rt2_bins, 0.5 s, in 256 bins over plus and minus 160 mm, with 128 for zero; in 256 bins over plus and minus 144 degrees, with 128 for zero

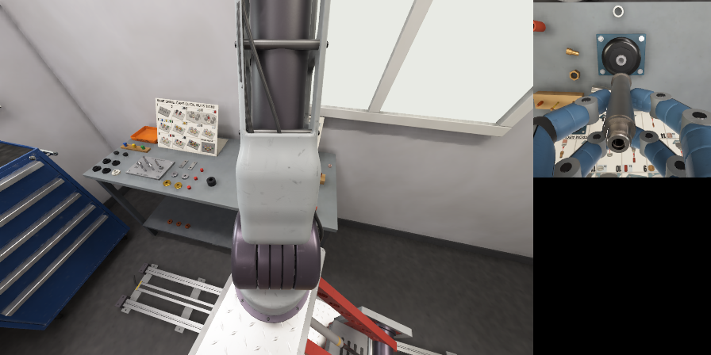R 389 -442 1129, 0 -1 -100, 98 19 0, 11, tips 18 -15 146, 18 13 146, -18 5 146, -18 -5 146. Base. Camera 160 117 1518, 28 -63 -72, -91 -41 0

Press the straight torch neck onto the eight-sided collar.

0 128 127 43 128 128 127 255 128 128 128 128 128 128 128 128 128 128 128 128 128 128 128
